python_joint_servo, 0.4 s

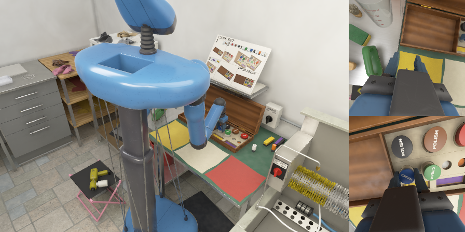R joints -2 8 105 -4 -103 17, 516 -212 907, 19 -6 -98, -27 -96 0, 39. L joints -13 -7 140 2 -99 -3, 442 129 1026, 54 -16 -83, -28 -96 0, 44. Torso joints 722. Base. Camera -844 -687 1949, 70 44 -56, 53 -85 0
right.servo_j([-0.037, 0.147, 1.834, -0.064, -1.796, 0.291])
right.gripper.move(0.039)
left.servo_j([-0.219, -0.126, 2.447, 0.034, -1.726, -0.046])
left.gripper.move(0.044)
torso.move(0.722)
base.move(0.000, 0.000, 0.000)

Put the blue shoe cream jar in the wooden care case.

right.servo_j([-0.037, 0.145, 1.836, -0.065, -1.793, 0.292])
right.gripper.move(0.054)
